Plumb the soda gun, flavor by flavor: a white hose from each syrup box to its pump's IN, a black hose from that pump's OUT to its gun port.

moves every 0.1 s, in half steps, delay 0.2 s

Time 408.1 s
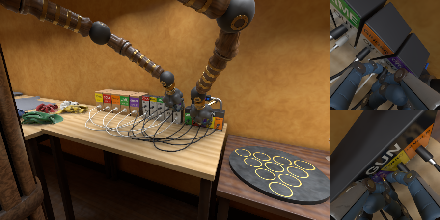C517 R557595502524578558469563428000t500522644i515504678m500476604r486503678e548464390 L516578519524578558529437572000t500476643i514494677m500524601r485494678e412466482

Rt500505490 L493498503
Rt500508487m500500509 L492500497
Rt500506492m500500509 L492500497
Rt500504499
hold
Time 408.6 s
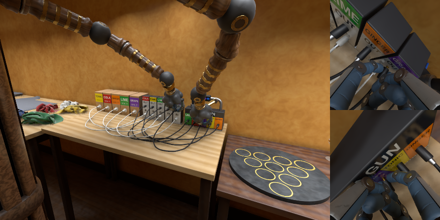C517 R557595502524578558469563429000t500522642i515504678m500475604r486503678e548464390 L516578519524578559529437572000t500477643i514497677m500524602r485496678e411466482

hold
Rt500505491
Rt500506490 Li505500499r495500499
Rt500507489 Li509500500r491500500
Rt500507488 Li509500500r491500500
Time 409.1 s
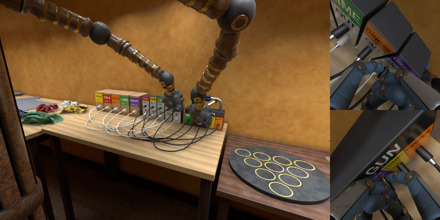C517 R557595502524578558469563428000t500521644i515504678m500475604r486503678e548463390 L516578519524578559529437572000t500477644i515497677m500525601r484496678e411466482

Rt500504497 Lt500493488i510500500r492500501
R501498506t500503501 Li502501501r500502501
Li498502502r504503501
Rt500505497 Li495502501
Rt500507488 Li496502501
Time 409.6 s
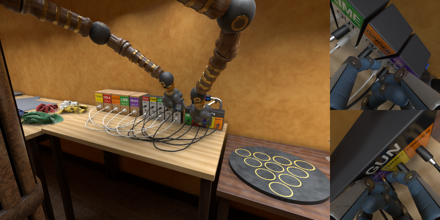C517 R557595502524578558469563428000t500521647i515504678m500476604r486503678e548464390 L515578519523577559529437572000t500477642i524498678m500524601r476498679e411466482

Rt500507489 Lt500493490r502501500
Rt500507489 Lt500493491
Rt500506489
hold
hold
L492502490501502498500
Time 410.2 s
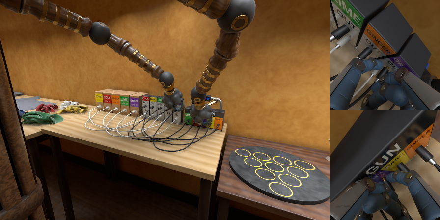C517 R557595502524578558469563428000t500522643i515504678m500475603r486503678e548464390 L515578519523577559529437572000t500477644i520500679m500525600r480500679e411466482

L489506481504504498500
L488506478507504497500
L489506476508504496500t500492489
L487506477507502497500
L487506480507502497500t500492490e504504493
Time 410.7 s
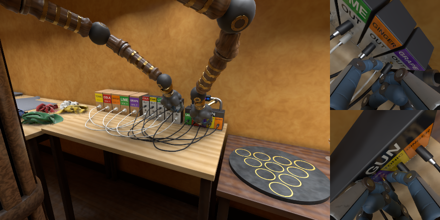C517 R557595502524578558469563429000t500521642i515503678m500475604r486503678e548464390 L514579515527574561529433568000t500477643i520500679m500525601r480500679e410466483

L492502487
hold
hold
hold
Li483500491r516500492
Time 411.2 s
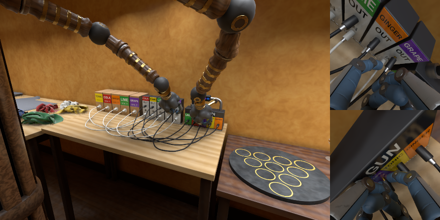C517 R557595502524578558469563428000t500522642i515503678m500475603r486503678e548464390 L512580512528572563529431566000t500477645i520500679m500525601r480500679e410466483

Li481500489r519500489
Lt500492489i481500488r519500488
Li482500487r518500488
Lr518500488
hold
L497498498
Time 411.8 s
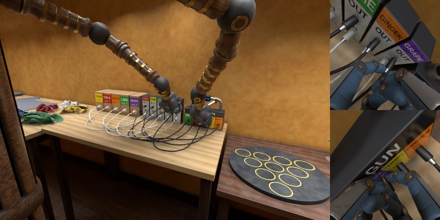C517 R557595502524578558469563428000t500522642i515503678m500475603r486503678e548464390 L512580512528572563529431566000t500477644i511500674m500524601r488500675e410466483

hold
Lt500493488
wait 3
L502496504
L506496509
L508494517
L508490524
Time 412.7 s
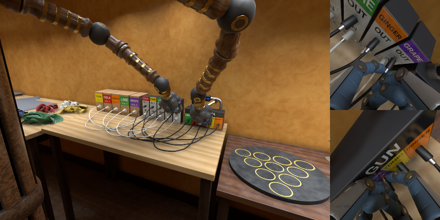C517 R557595502524578558469563429000t500521642i515503678m500475604r486503678e548464390 L513580513528572563529431566000t500477642i511498674m500525601r488498675e411466483

L506488530
L507488533
L505490532t500493489
L506490530
L506490530t500493490
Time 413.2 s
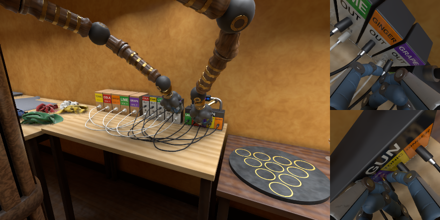C517 R557595502525578558469563429000t500522642i515503678m500475603r486503678e548464390 L515579515528573562530432567000t500477642i512491673m500525601r489491673e411466482

L505490529t500493491
L504490531
L501490532
L501490532
L501490532
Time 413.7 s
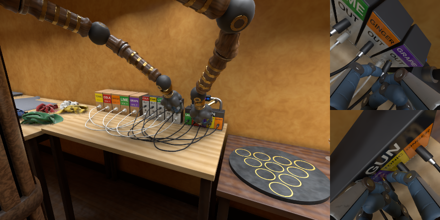C517 R557595502525578558469563429000t500521642i515503678m500475604r486503678e548464390 L515579515528573562530432567000t500477642i512489673m500524601r489489673e411466482

L502490530
L503490528
L501496517
L496502507
L492508497e507506490
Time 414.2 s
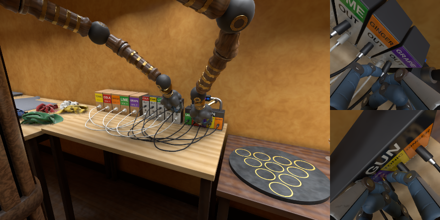C517 R557595502525578558469563429000t500522642i515503678m500475603r486503678e548464390 L515578515528573562530432567000t500477643i511489673m500525601r489489673e410466483

L489510491
L493504493
Lt500492488i482502488r518502489
Li482500488
Lt500493489
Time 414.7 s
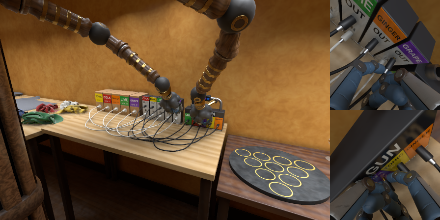C517 R557595502525578558469563429000t500521642i515504678m500475604r486503678e548464390 L513580513528572563529431566000t500476642i512498673m500524601r489498674e411466482

L497498501t500493490
L499496504t500493491
L502494508
L505492515
L506490520
L506490523
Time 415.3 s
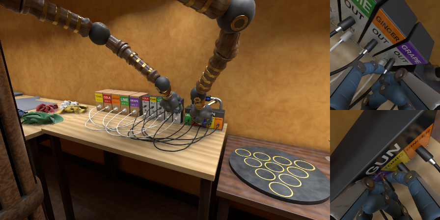C517 R557595502525578558469563429000t500522643i515503678m500475603r486503678e548464390 L514580514528573563529431566000t500477643i512495673m500524601r489495674e411466482

L506488528
L506490528
hold
hold
L501494527
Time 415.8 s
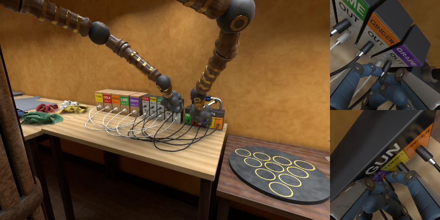C517 R557595502525578558469563429000t500521642i515503678m500475604r486503678e548464390 L515579515528573562530432567000t500477644i512489673m500525601r489489673e411466482

L500492529
L500492529t500492488
hold
hold
L502496530
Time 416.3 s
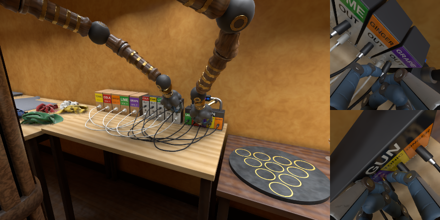C517 R557595502525578558469563429000t500522643i515503678m500475603r486503678e548464390 L515578515528573562530432567000t500476642i512488673m500524601r489488673e410466483

L504496531
L504496531
hold
hold
hold
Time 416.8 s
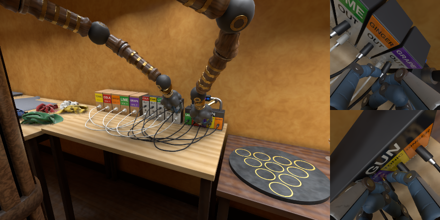C517 R557595502525578558469563429000t500522642i515503678m500475603r486503678e548464390 L515579516528573562530432567000t500477642i512487672m500524601r489486673e410466483

L504490531
L504488534
L504490534
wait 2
L500496519
L496500509
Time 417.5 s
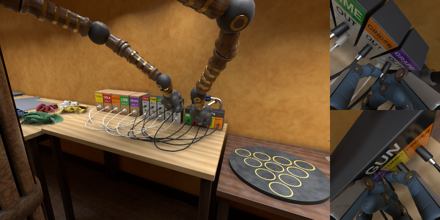C517 R557595502525578558469563429000t500522643i515503678m500475603r486503678e548464390 L515578517528573562530432567000t500476643i512487672m500525600r489487673e410466483

L494504501
L492504495e507504493
L490504489e507502493
L493504486
L493504488t500493490i482501488r518502489
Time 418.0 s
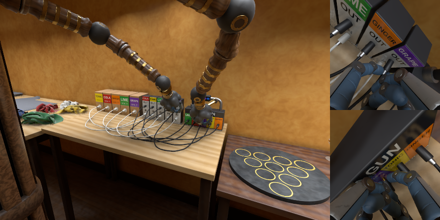C517 R557595502524578558469563428000t500522642i515504678m500475603r486503678e548464390 L514579515529572563529431566000t500476642i512496674m500524601r489496674e411466483

Lt500493490r518499488
Li481497487
hold
Lt500493488
Li486498490r513499491
